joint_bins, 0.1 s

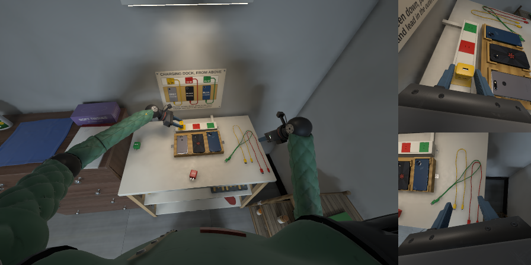R joints -6 20 17 132 33 -101 170, 567 -414 998, 45 13 -88, 26 -97 -1, 60. L joints 48 31 -64 76 -76 55 -71, 843 48 870, -1 -79 -62, -100 1 0, 46. Torso joints 857. Base. Head -6 50. Camera 138 -9 1611, 63 -7 -77, -10 -99 0

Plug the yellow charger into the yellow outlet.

128 128 128 128 128 128 128 139 129 129 128 130 128 128 131 106 128 128 128 128 128 128
